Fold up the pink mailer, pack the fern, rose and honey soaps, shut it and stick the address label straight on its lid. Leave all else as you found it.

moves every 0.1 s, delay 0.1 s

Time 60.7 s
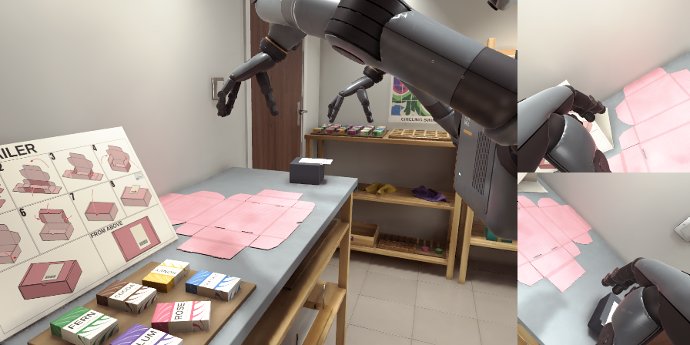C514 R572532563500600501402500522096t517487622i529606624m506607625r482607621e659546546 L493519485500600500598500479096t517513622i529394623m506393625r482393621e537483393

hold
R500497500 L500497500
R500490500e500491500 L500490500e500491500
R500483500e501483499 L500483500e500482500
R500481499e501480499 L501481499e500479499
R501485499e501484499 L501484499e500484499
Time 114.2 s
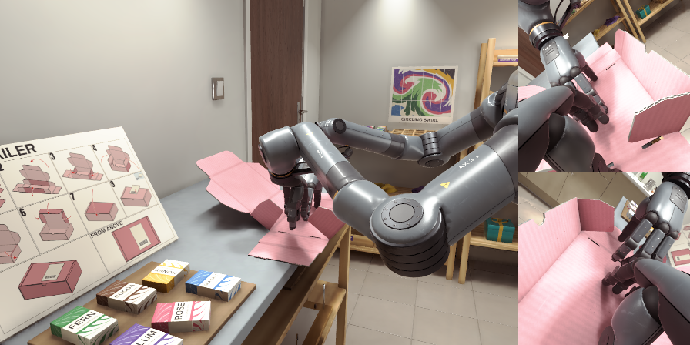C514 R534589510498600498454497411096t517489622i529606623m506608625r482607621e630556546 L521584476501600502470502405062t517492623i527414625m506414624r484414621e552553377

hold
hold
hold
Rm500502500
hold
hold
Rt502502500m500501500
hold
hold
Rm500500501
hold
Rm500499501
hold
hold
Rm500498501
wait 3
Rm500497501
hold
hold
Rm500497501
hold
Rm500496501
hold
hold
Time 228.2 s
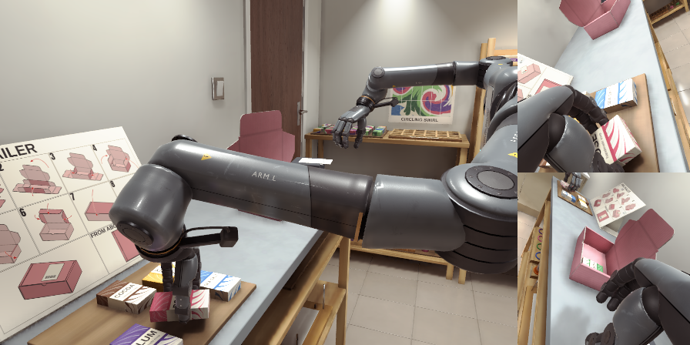C514 R575555578489599492418486445040t516519624i526575625m506575624r485575620e679499564 L472578385499600505508505400047t517486623i526423625m506423624r485422621e558533345

L508480544500491500500
L508483548500490500500e502492496
L508483549500490500500
L509484549501490500500
L509489550501489500500
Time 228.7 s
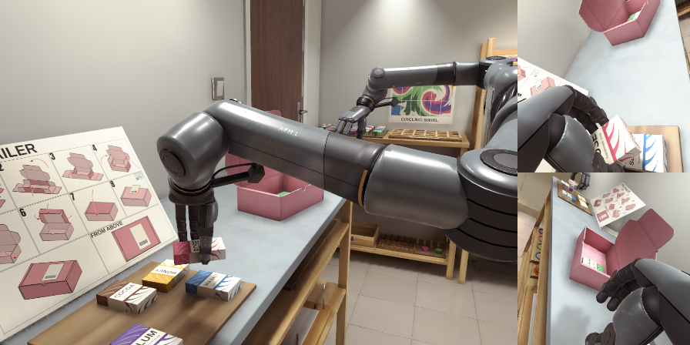C514 R575555578489599492418486445040t516519624i526575625m506575624r485575620e679499564 L476567410499600504526504404047t517486623i526423625m506422624r485422621e559530343

L510494551501489500500
L510497552501489501500
L509499552500489501500
L509499552500489500500
L509499552501489500500
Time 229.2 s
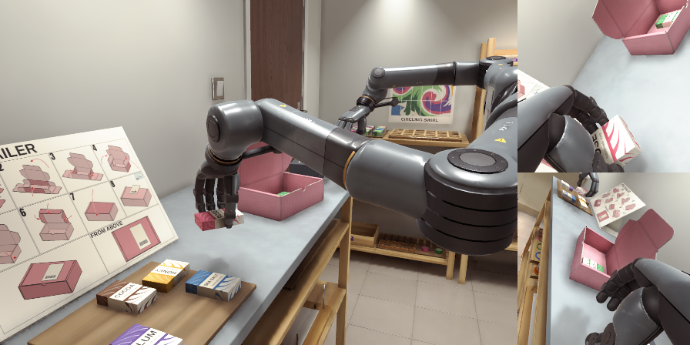C514 R575555578489599492418486445040t516519624i526575625m506575624r485575620e679499564 L482565438498600504546504411047t517486623i526423625m506423624r485422621e551533351

L510499551501489500500
L510499551501489500500
L509498552501489501500
L509498552500489501500
L510499552500489500500
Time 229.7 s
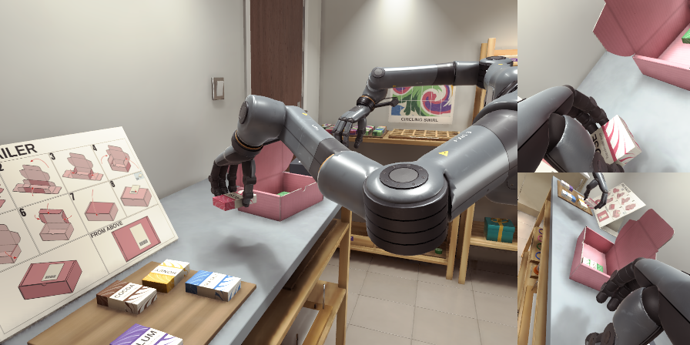C514 R575555578489599492418486445040t516519624i526575625m506575624r485575620e679499564 L487565467497600504564505423047t517486623i526423625m506423624r485422621e541541370

L510499551500489500500
L509499551500489500500
L510499551501490500500
L517500549501493501500
L523502546500496501500
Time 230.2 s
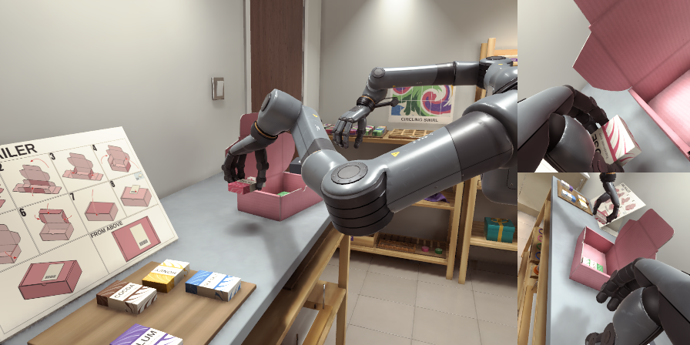C514 R575555578489599492418486445040t516519624i526575625m506575624r485575620e679499564 L493564496497600503578505437047t517486623i526423625m506422624r485422621e536544397

L526503543e500499538
L528504543e502498537
L528505544e505499538
L526506541e506499536
L516503525
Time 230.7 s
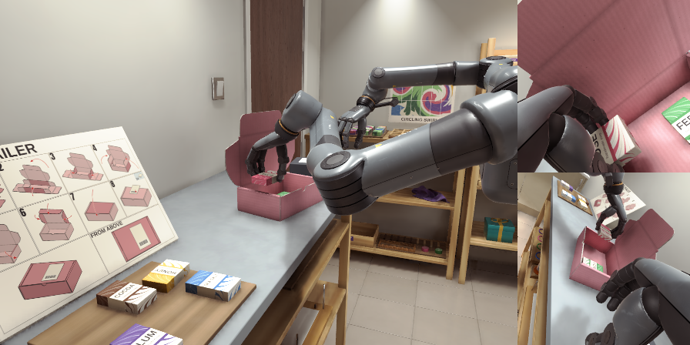C514 R575555578489599492418486445040t516519624i526575625m506575624r485575620e679499564 L508567520496600503579505439047t517486623i526423625m506423624r485422621e538543418

hold
L500499499
hold
L500503499
L499519501
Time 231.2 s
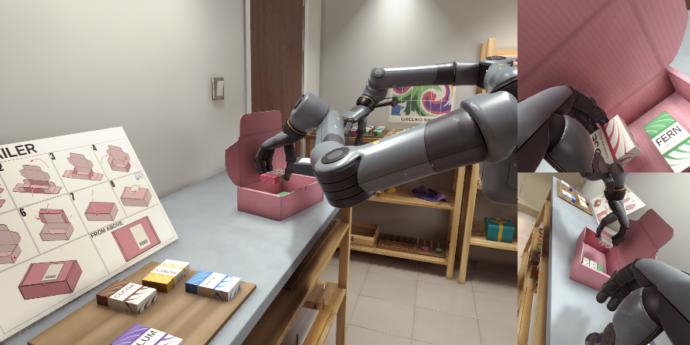C514 R575555578489599492418486445040t516519624i526575625m506575624r485575620e679499564 L511568524496600503579505439047t517486623i526423625m506423624r485422621e538544419

L499535501
L499539500
L499534499
L500526499
L501518500
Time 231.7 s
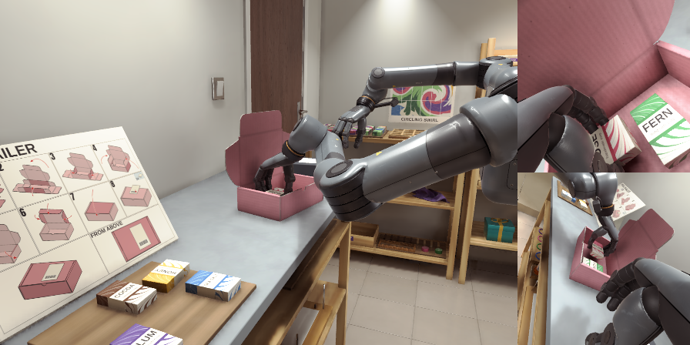C514 R575555578489599492418486445040t516519624i526575625m506575624r485575620e679499564 L510585524496600503579505439047t517486623i526423625m506423624r485422621e542551418

L500508500
hold
hold
hold
L501500500t500493500i500504500m500502500r500501500
Lt500499500i500501500m500501500r500501500
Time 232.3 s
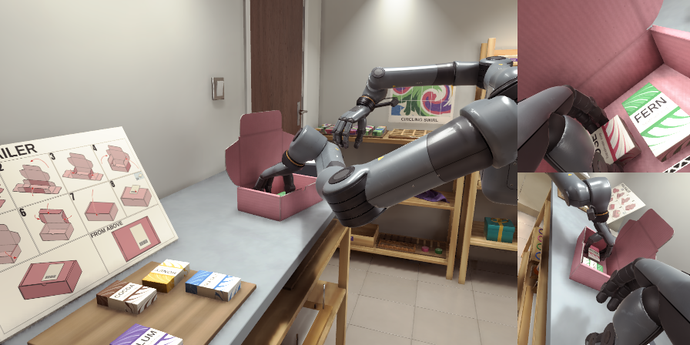C514 R575555578489599492418486445040t516519624i526575625m506575624r485575620e679499564 L510589524496600503579505439047t517486623i526422625m506422625r485422621e542552418

Lt500501500i500499500m500499500r500499500
Lt500501500i500498500m500498500r500498500
Lt500501500i500497500m500497500r500497500
Lt500502500i500497500m500497500r500497500
Lt500506500i501493500m500493500r499492500
Lt500505500
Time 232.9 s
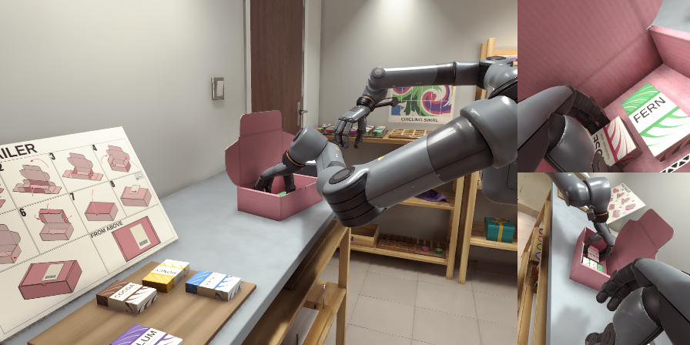C514 R575555578489599492418486445040t516519624i526575625m506575624r485575620e679499564 L510589524496600503579505439054t517489624i527419625m506419625r484419621e542552418

hold
hold
Lm500499500
hold
L500492500
L500477500e494489500
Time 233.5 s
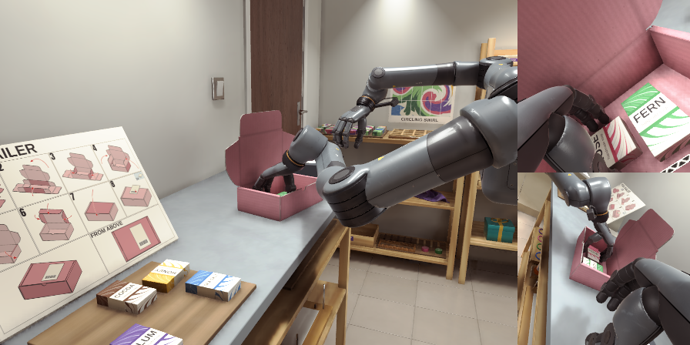C514 R575555578489599492418486445040t516519624i526575625m506575624r485575620e679499564 L510587525496600503579505439064t517494623i527414625m506413625r484413621e542551418

L500467500
L499464500
L497467494
L492469484
L485476473
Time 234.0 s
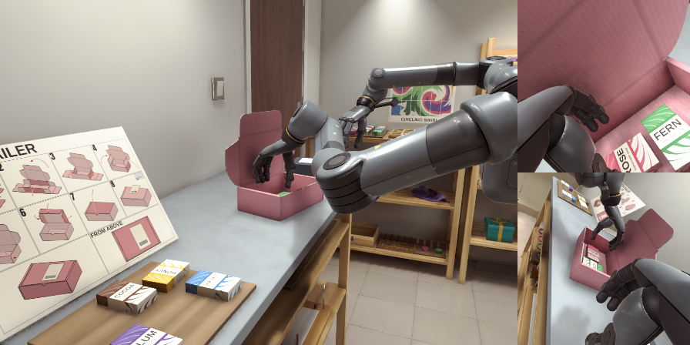C514 R576555578489599492418486445040t516519624i526575625m506575624r485575620e679499564 L509569522496600503579505439064t517494623i527413625m506413625r484413621e538545417

L478486463
L474493457e494497463
L472496457
L473497457
L475499455500498500500
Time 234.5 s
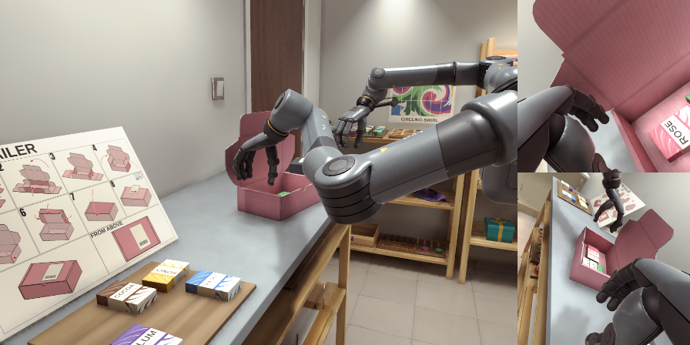C514 R575555578489599492418486445040t516519624i526575625m506575624r485575620e679499564 L493564497496600503579506439064t517494623i527413625m506413625r484413621e536544397

L477499454500495500500
L478501454500494499500
L479501453500494500500e506495466
L479501453499494500500
L479501453499494500500
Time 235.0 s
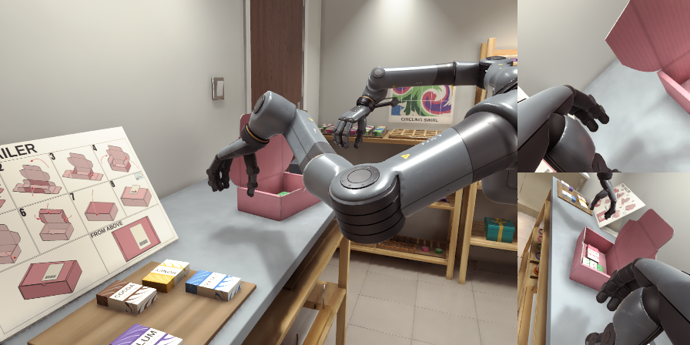C514 R575555578489599492418486445040t516519624i526575625m506575624r485575620e679499564 L482565473495600503585505447064t517494623i527413625m506413625r484413621e539542378

L480502454500494500500
L479501453500494500500
L479501453500494500500
L479502453500494500500
L480505454499494500500e511490477
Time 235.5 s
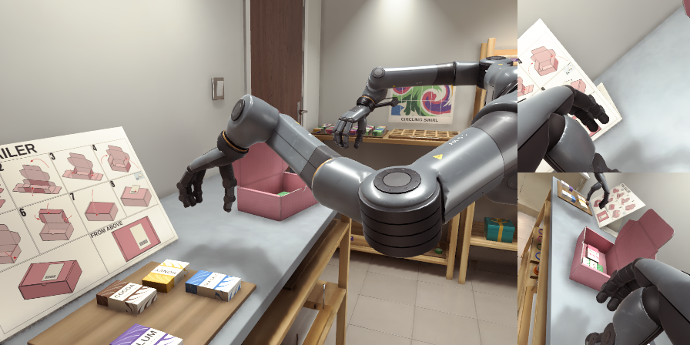C514 R575555578489599492418486445040t516519624i526575625m506575624r485575620e679499564 L470566448495600503590506457064t517494623i527413625m506413625r484413621e545540362

L479507453499494500500
L479507454500494500500
L480507454500494500500
L480507453500494500500
L484505464500495500500
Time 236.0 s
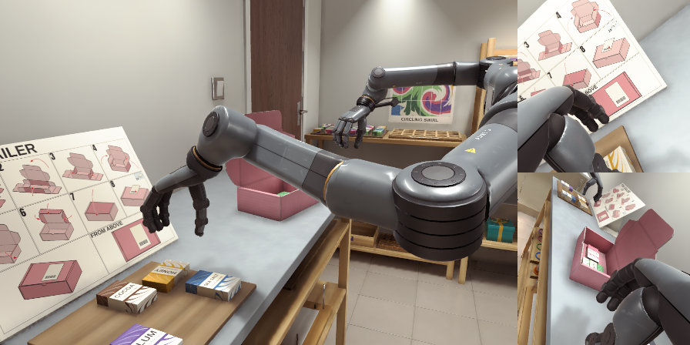C514 R575555578489599492418486445040t516519624i526575625m506575624r485575620e679499564 L459569422495600502595505468064t517494623i527413625m506413625r484413621e551535352

L493502484
hold
L500500501
hold
L501509500
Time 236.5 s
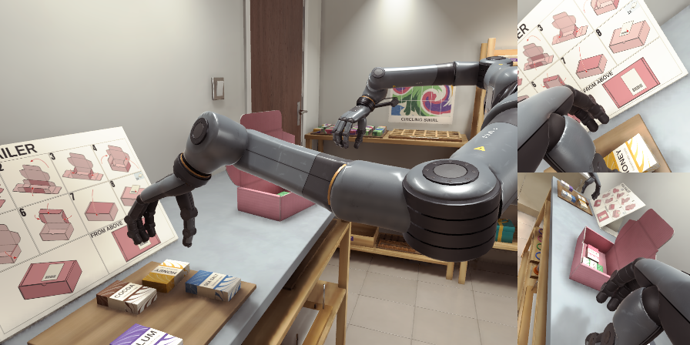C514 R575555578489599492418486445040t516519624i526575625m506575624r485575620e679499564 L457570418495600502595505470064t517494623i527413625m506413625r484413621e552535351

L502524501
L501532501
L501528501
L500522500
L501520500
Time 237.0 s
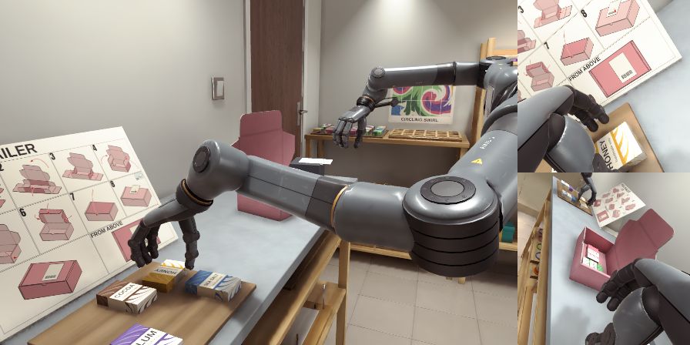C514 R575555578489599492418486445040t516519624i526575625m506575624r485575620e679499564 L457585418495600502595505470064t517494623i527413625m506413625r484413621e553541352

L501514500
L500506500
hold
hold
L500500500t500494500i500505500m500505500r500505500
hold
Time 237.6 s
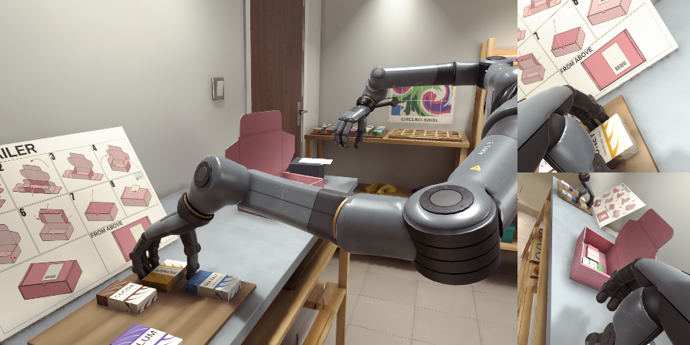C514 R575555578489599492418486445040t516519624i526575625m506575624r485575620e679499564 L457587418495600502595505470062t517493624i527414625m506414625r484414621e554542353

Li500505500m500505500r500505500
Lt500495500i500505500m500505500r500505500
Lt500496500i500505500m500505500r500505500
Lt500496500i500505500m500505500r500505500
Lt500501500i500505500m500505500r500505500
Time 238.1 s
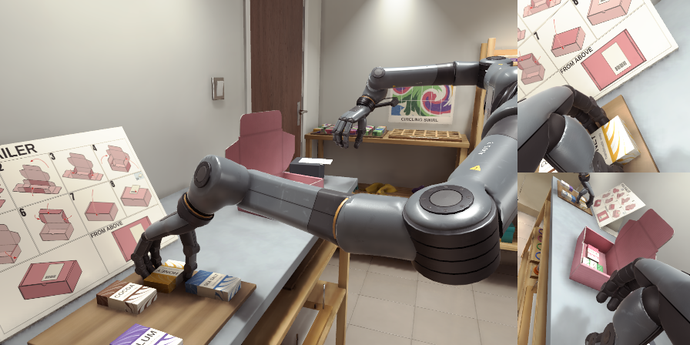C514 R575555578489599492418486445040t516519624i526575625m506575624r485575620e679499564 L457587418495600502595505470049t517488624i526422625m506422625r485422621e554542353

Lt500497500i500501500m500501500r500506500
Lt501491499i500503499m500501499r500501500
Lt501485499i500504499m500501499r500501499
Lt501485498i500505499m500502499r500502499
Lt500485498i499507499m500504499r500502499
Li499508499m500505499
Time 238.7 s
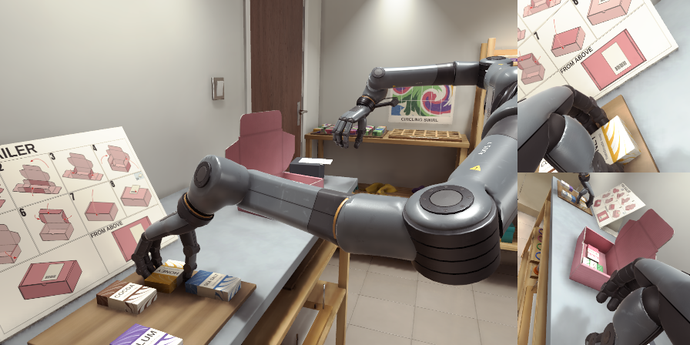C514 R575555578489599492418486445040t516519624i526575625m506575624r485575620e679499564 L457587418495600502595505470047t517486623i526423624m506422624r485423621e554542353

hold
Lr500502500
L500489500
L500471500e496484496
L504463509500501500500
L512469526500504500500
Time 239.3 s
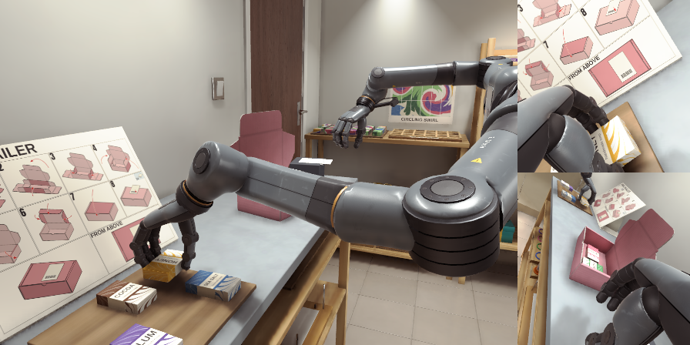C514 R575555578489599492418486445040t516519624i526575625m506575624r485575620e679499564 L458578419495600502595505469047t516486623i526423624m506423624r485422621e552538352

L518478540499505500500
L520482545499506500500
L520483547500506500500
L520482546500506500500
L521486547500506500500
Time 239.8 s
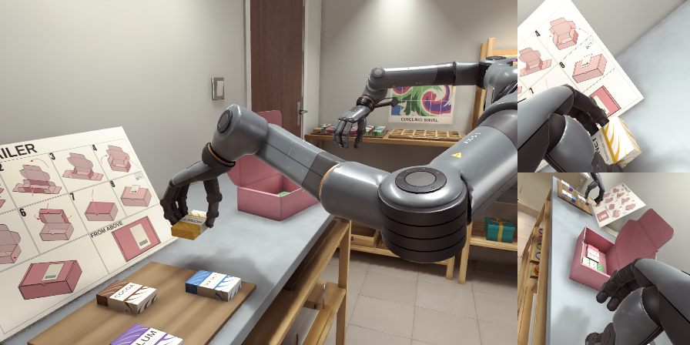C514 R575555578489599492418486445040t516519623i526575625m506575624r485575620e679499564 L469567443495600502591505459046t516486623i526423624m506423624r485423621e546539361

L522493549501506500500
L522497549501506500500
L522498549500507499500
L522498549500507500500e488503530
L522498549500506500500e489502531
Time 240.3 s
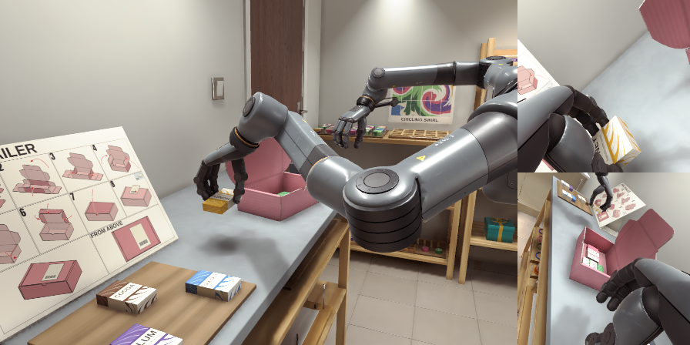C514 R575555578489599492418486445040t516519624i526575625m506575624r485575620e679499564 L481565471496600502585505448046t516486623i526423624m506423624r485423621e539542376

L522499548501506500500t502486498e490503533
L522499549501507500500
L522499548500506500500
L524499548500504500500
L527501546
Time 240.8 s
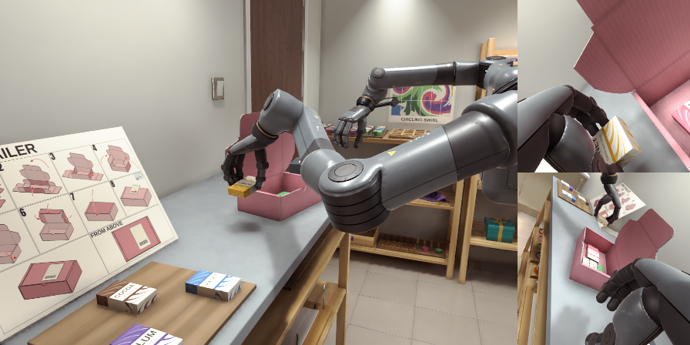C514 R575555578489599492418486445040t516519624i526575625m506575624r485575620e679499564 L495565500496600503579505439046t516486623i526423624m506423624r485423621e535544396

L529502545501501500500
L529503544
L529504544e504497538
L530504544
L530503544
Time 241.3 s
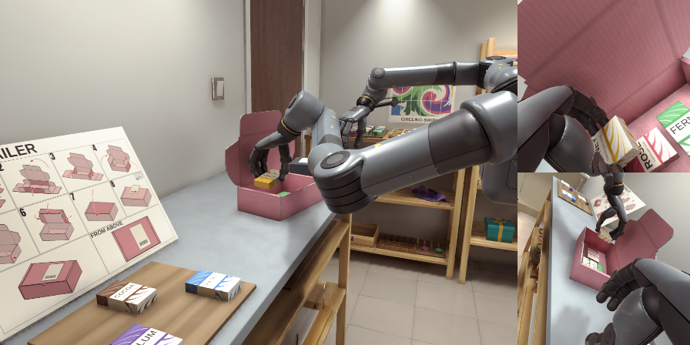C514 R575555578489599492418486445040t516519624i526575625m506575624r485575620e679499564 L512567525496600503579505439046t516486623i526423624m506423624r485424621e538543418

L523503534
L511501516
hold
hold
hold
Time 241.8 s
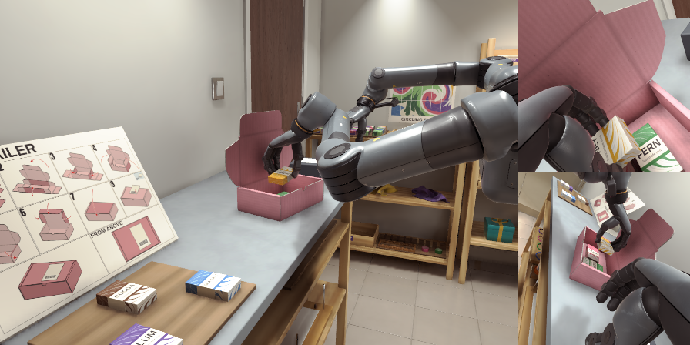C514 R575555578489599492418486445040t516519624i526575625m506575624r485575620e679499564 L516568531496600503579505439046t516486623i526423624m506423624r485424621e540543426

hold
L503514505
L505529509
L504531507
L501525502
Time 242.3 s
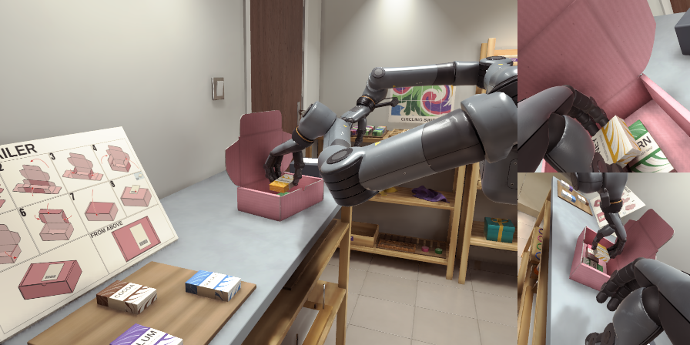C514 R575555578489599492418486445040t516519624i526575625m506575624r485575620e679499564 L518577534496600503579505439046t516486623i526423624m506423624r485424621e543546427

L501519500e501504498
L500514499
L500506499
hold
L500501500
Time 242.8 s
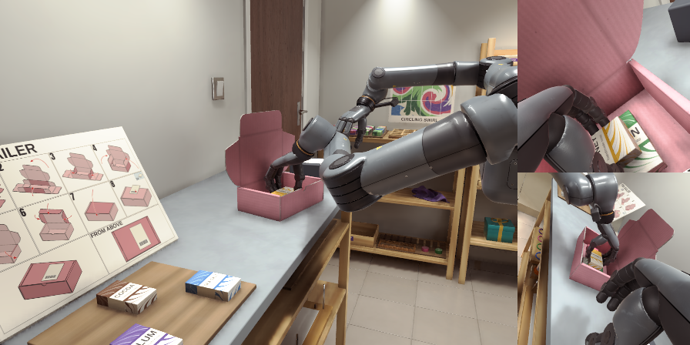C514 R575555578489599492418486445040t516519624i526575625m506575624r485575620e679499564 L518583534496600503579505439046t517486623i526423625m506423624r485423621e543548427

hold
hold
Re501510502
R500500499e505524503
Re504532504
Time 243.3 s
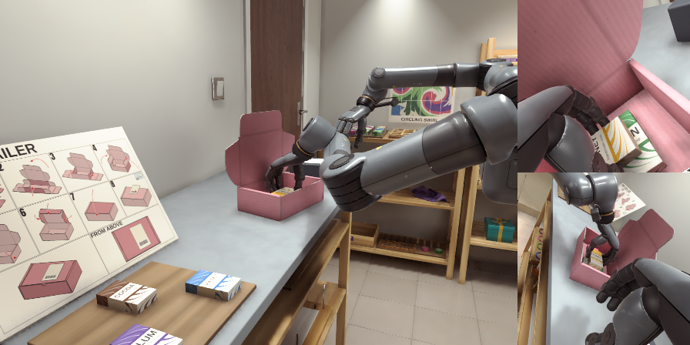C514 R575555578489599492418486445040t516519624i526575625m506575624r485575620e680504564 L518583534496600503579505439046t517486623i526423625m506423624r485423621e543548427

Re503535503
R499500499e500537502 Le500499499
Re498539500
R499500499e495539499
R499500499499499500500e490541498 L500500500500500500500
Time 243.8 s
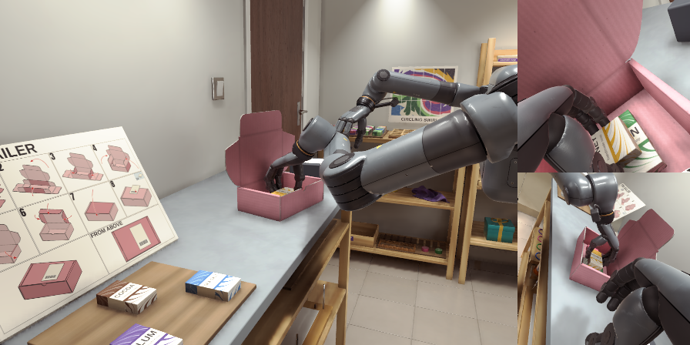C514 R575555578488599492417486445040t516519624i526575625m506575624r485575620e680525565 L518583534496600503579505439046t517486623i526423625m506423624r485423621e543548427

Re488537497
R500500499
hold
R500500499
hold
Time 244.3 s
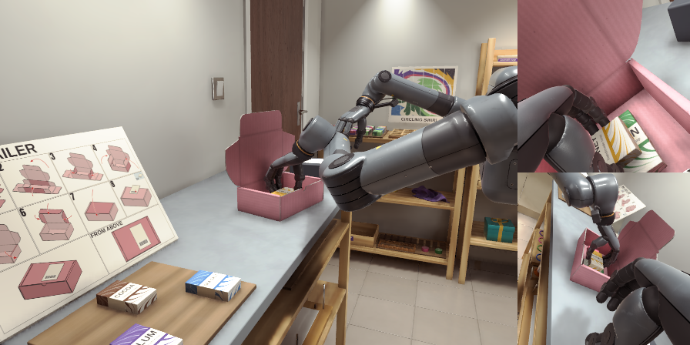C514 R576555578488599492418486445040t516519624i526575625m506575624r485575620e677534564 L518583534496600503579505439046t517486623i526423625m506423624r485423621e543548427

hold
R495499501496506499500t501501500i500499500r500498500 Lt501492500i500505500m500502500r500501500
R489498502491513499500t501506500i500497500m500499500 Lt500499500i500501500m500501500r500501500
R487498502490515500500t500502500m500498500 Lt500501500i500499500m500499500r500499500
R488499502490514500500t500503500m500499500 L500497500t500501500i500498500m500498500r500498500
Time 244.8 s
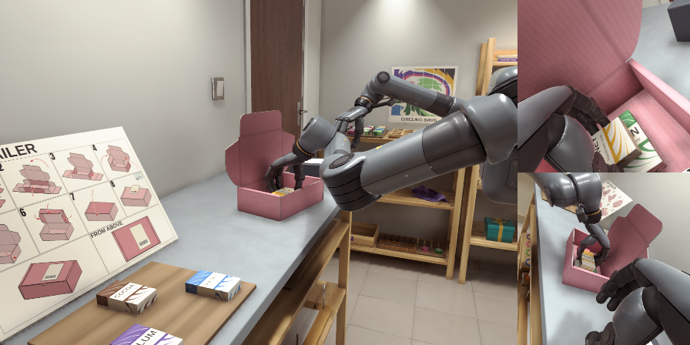C514 R572554578487598483410481460035t517522624i526573625m506574624r485573620e677535564 L518583534496600503579505439049t517488623i526422625m506422624r485423621e543548427

R488499502490514500500t500499500m500499500 L500480500t500501500i500498500m500498500r500497500
R488498502490515500500m500499500 L499461498t500498500i500501500m500503500r500503500
R489498501490515500500 L495456490t500498500i500501500m500505500r500505500
R489498501490514500500 L490460480t500499500i500501500
R488498501490514499500 L481473468t500497500i500501500m500499500r500503500
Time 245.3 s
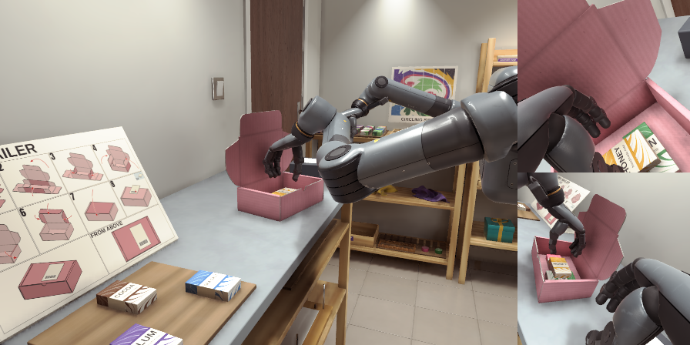C514 R564553579480592467403477493034t517521624i526572625m506573624r485573620e676536564 L515564528496600504579505439047t517487623i526421625m506425624r485426621e540543425

R487499501490514499500 L475485460t500492500i500505500m500500499
R487499501490514500500 L472491456t500495500m500502500e490499461
R488499501490515500500 L473491455t500495500i500505500e492497461
R489499502490515500500 L473491456t500497500m500501501e495497463
R489498502490514500500 L474491459t500491499i500505499m500502500
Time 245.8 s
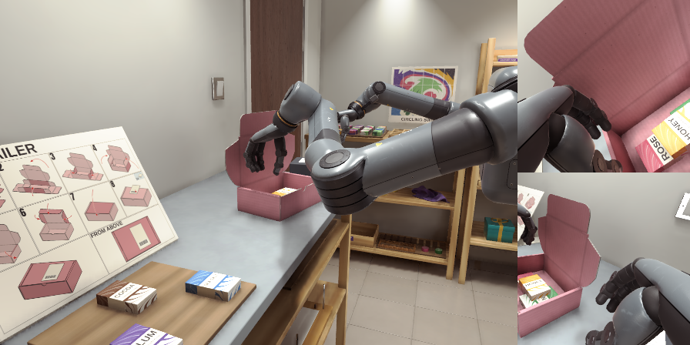C514 R558552579471585457405479522034t517521624i526572625m506573624r485573620e676536564 L501559506496600504579505439036t517480623i526427625m506427624r485427621e535542404

R489499501491514500500 L478493472505499496500t500499500i500501500m500501500
R489498501491515500500 L481494486511498492500i500499500
R489499501490515499500 L482495492514497490500
R489499502489514499500 L483496492514497490500
R488498501490514500500 L483496492514497490500
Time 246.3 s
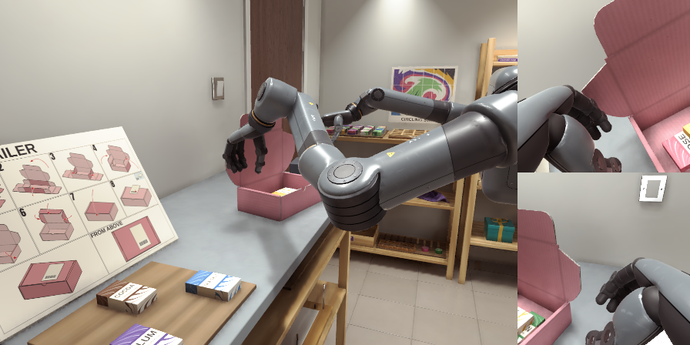C514 R551551580460577450414487550034t517521624i526572625m506573624r485573620e676535564 L490556498510597523582505443034t517478623i526428625m506427624r485427621e536545394

R488499500490514500500 L483496492514497490500
R489499500490515500500 L483497492513496490500
R488499501490514500500 L483497492513496490500
R482499502490508501500 L484496492514497490500
R475500504491500503500 L484497493514497491500
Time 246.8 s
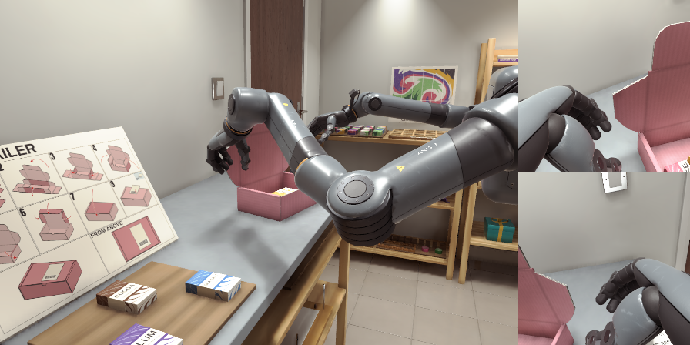C514 R543550581447567448429499570034t517521624i526572625m506573624r485573620e672536565 L482553494525584548586503449034t517478623i526427625m506427624r485427621e539549390

R467501504492493505500 L483497493514497491500
R465502504493489505500 L483498495513498490500
R477501502496492504500 L484498504512502491500
R493499500 L484499515511506492500
R501499500 L486499525510509494500
